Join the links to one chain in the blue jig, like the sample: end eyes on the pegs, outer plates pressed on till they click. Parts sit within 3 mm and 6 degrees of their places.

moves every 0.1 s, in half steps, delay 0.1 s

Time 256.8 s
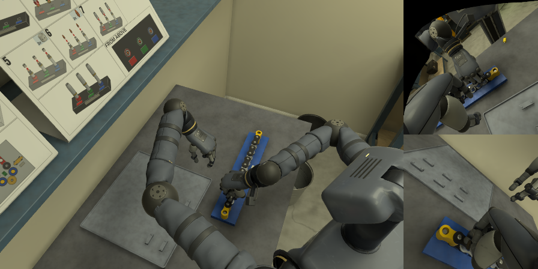C548 R524747405498600501410498543000t521544580i518542623m506543575r490540566l478538560e614701441 L500722425500600500409501541019t515477624i515429626m506456574r490459566l479461559e472681362

R509538496i499509503
R506538497i498510503e499510497
Ri498510503
Ri498511504
R506534497i498512504
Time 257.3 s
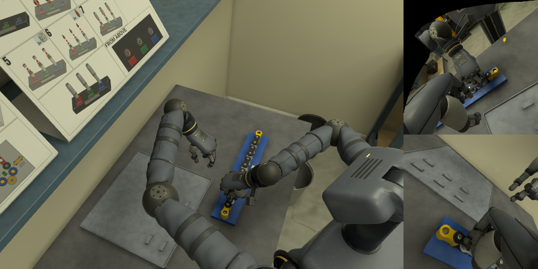C548 R524747404498600500409498542000t521543581i518542623m506543575r490540566l478538560e614701441 L500722425500600500409500541019t515477624i515429626m506456574r490459566l479461559e472681362

R506512497
R507482495
R513440485i498510503
R525402468i500501500e491440508
R542402443i501495499
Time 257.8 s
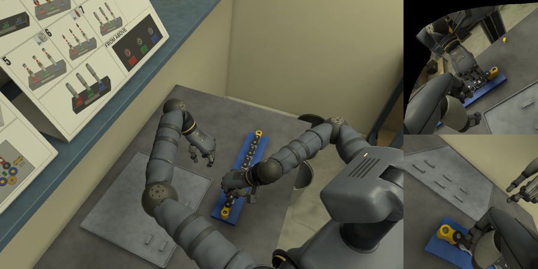C548 R525742403500600499409500542000t521544580i516554626m506543575r490540566l478538560e613698442 L500723425501600499409501541019t515477624i515429626m506456574r490459566l479461559e472681362

R550420432i501494498
R544444442
R530464460
R516482479
hold
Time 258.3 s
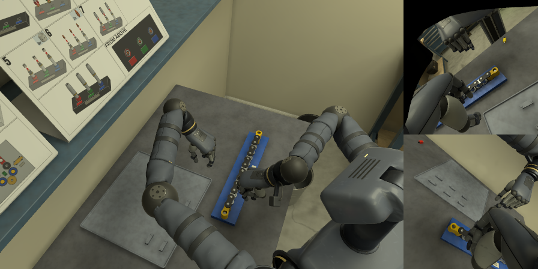C548 R536723389500600500409500543000t521544580i517548624m506543575r490540566l478538560e609686442 L500722425501600499409501541019t515477624i515429626m506456574r490459566l479461559e472681362

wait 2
Ri500498500
Rt500500508i499507502
Rt498492529i497526504
Rt496468542i498546502
Rt495450532i499547497l501501500
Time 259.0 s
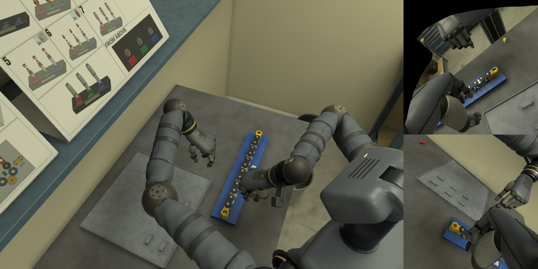C548 R537722388500600500409500542000t520543593i516558627m506543575r490540566l478538560e608685442 L500722425500600499409501541019t515477624i515429626m506456574r490459566l479461559e472681362

Rt497456513i501531495
Rt498474499
Rt499490498
hold
hold
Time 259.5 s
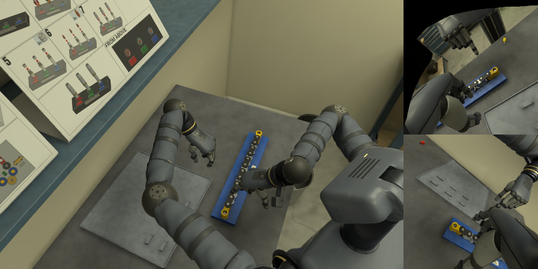C548 R537722388500600500409500542070t515489623i515605624m506543575r490540566l479539560e608685442 L500722425500600499409501541019t515477624i515429626m506456574r490459566l479461559e472681362

hold
hold
hold
hold
hold
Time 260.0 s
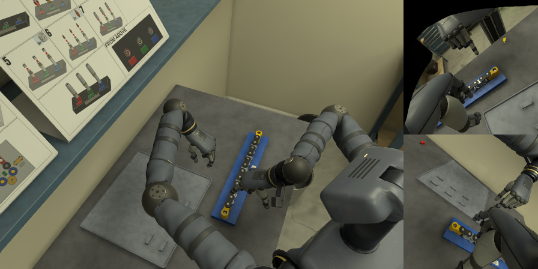C548 R537722388500600500409500542071t515488623i516605624m506543575r490540566l479539560e608685442 L500722425500600499409501541019t515477624i515429626m506456574r490459566l479461559e472681362

hold
hold
hold
hold
hold
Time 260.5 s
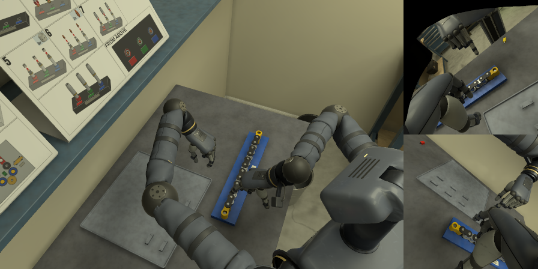C548 R537722388500600500409500542071t515488623i516605624m506543575r490540566l479539560e608685442 L500722425500600499409501541019t515477624i515429626m506456574r490459566l479461559e472681362

done
